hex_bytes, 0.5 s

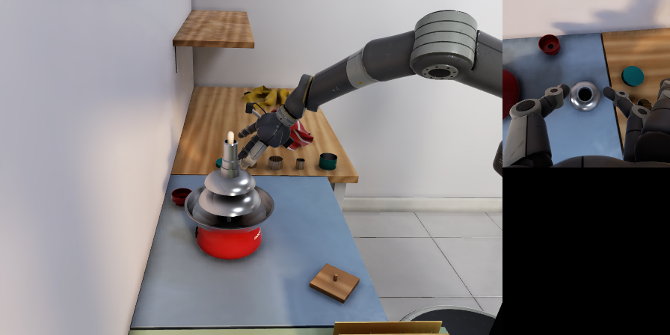R -9 538 1081, -64 77 7, 11 0 99, 60, tips 0 -42 176, 30 124 157, 0 41 178, -30 125 157. Base. Camera 628, 2 46 89, 100 -4 0

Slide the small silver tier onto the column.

6F58079447DC811806A768008277FF80080C8018007D97FF8007FF7F0800800800
